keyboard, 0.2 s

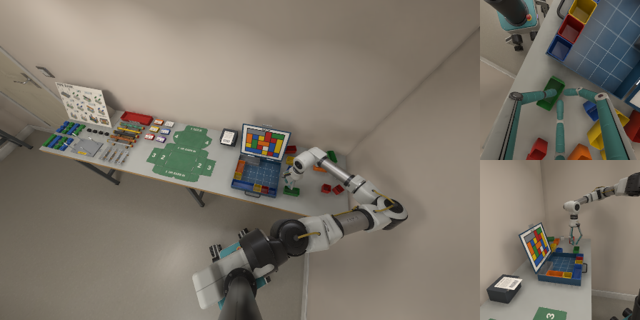R 306 1027 406, 0 100 0, 23 0 97, 18, tips 0 -15 200, 13 8 200, -13 8 199. Base. Head -25 60. Camera 1985, 0 87 49, 100 1 0

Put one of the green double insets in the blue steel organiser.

> d12 f5 w2
